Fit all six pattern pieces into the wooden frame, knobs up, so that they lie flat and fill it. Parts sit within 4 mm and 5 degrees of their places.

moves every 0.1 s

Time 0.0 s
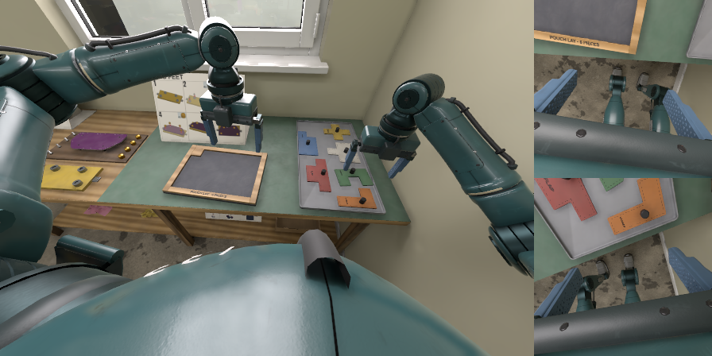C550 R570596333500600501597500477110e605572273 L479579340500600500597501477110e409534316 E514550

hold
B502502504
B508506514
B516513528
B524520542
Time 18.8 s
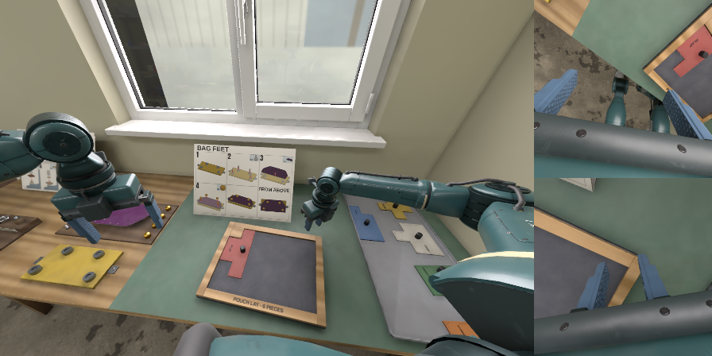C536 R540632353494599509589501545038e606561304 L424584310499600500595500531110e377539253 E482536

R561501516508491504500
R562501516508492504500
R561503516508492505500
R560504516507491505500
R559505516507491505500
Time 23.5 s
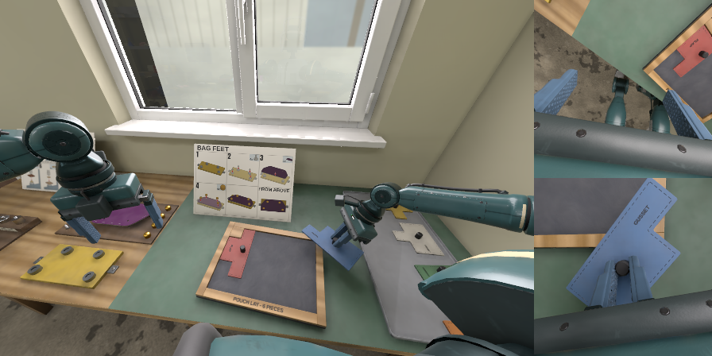C536 R553629335459591499499501600017e623551283 L424584311499600500595501531110e377539253 E482536

R446500459500473500500
R446500459500473501500e483515526
R448500461500473501500
R451500464500475500500
R459503468499479500500
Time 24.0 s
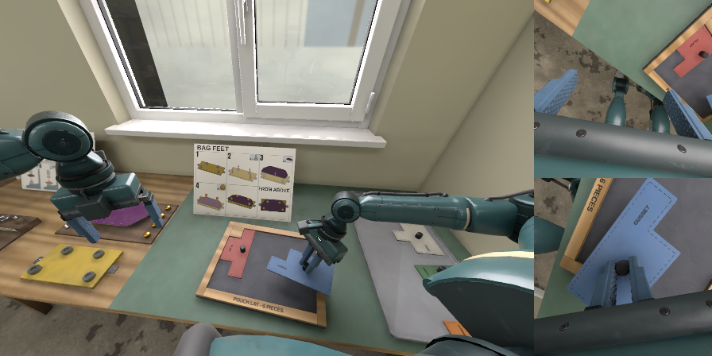C536 R524629312465591479450500586017e614560297 L424584310499600500595501531110e377539253 E482536

R466507475499483500500
R477515483500488501500
R485522489500493501500
R493520494500497500500
R498514498
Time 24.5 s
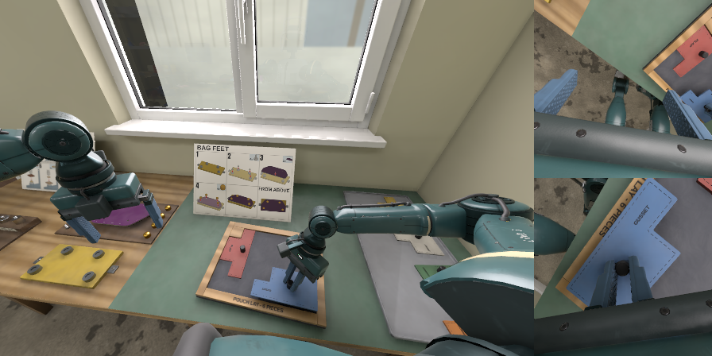C536 R515637306468591473437501577017e604568304 L424584310499600500595501531110e377539253 E482536

R500507500
hold
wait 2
R500500501
R500500502
R500501502
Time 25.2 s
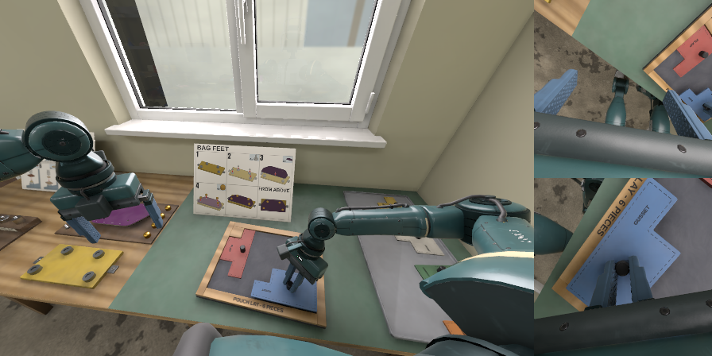C536 R515639306468591473437501577017e603569304 L424584310499600500595501531110e377539253 E482536

R500503502
R500506500
R500506500
R500505500501500500500
R500505500
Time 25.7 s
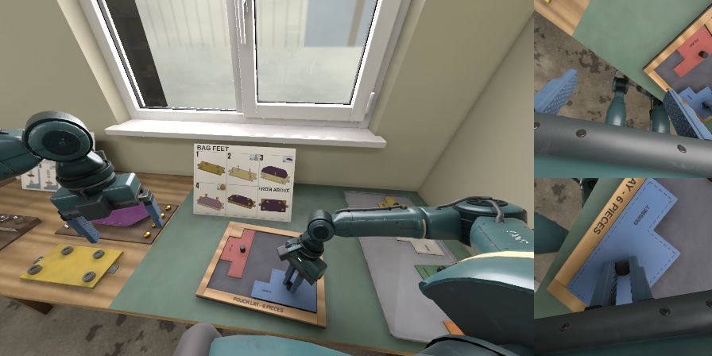C536 R515641306468591474437500577017e603570304 L424584310499600500595501531110e377539253 E482536

R501505499
R502504498
hold
R501501499
R500501500
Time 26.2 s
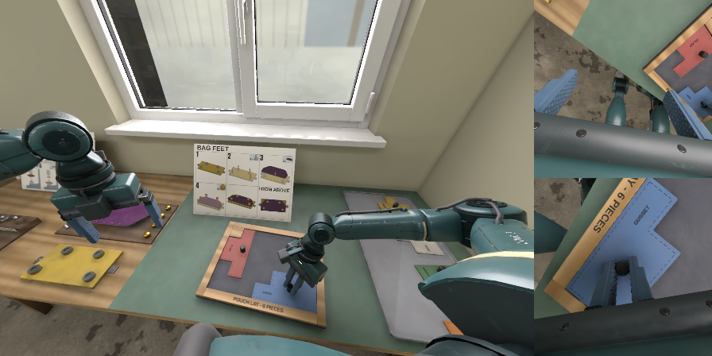C536 R515643306468591474437500577017e603570304 L424584310499600500595501531110e377539253 E482536

hold
hold
R500501500500500500521
hold
hold
